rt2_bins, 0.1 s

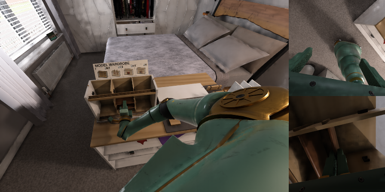R 539 -289 907, 81 -58 0, 0 0 100, 5. L 390 269 1133, 0 0 -100, 0 -100 0, 110. Base. Head -43 46. Camera 94 -55 1482, 51 -47 -72, -68 -73 0

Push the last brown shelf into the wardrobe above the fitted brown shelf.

0 128 128 128 128 128 128 211 128 128 128 128 128 128 0 128 128 128 128 128
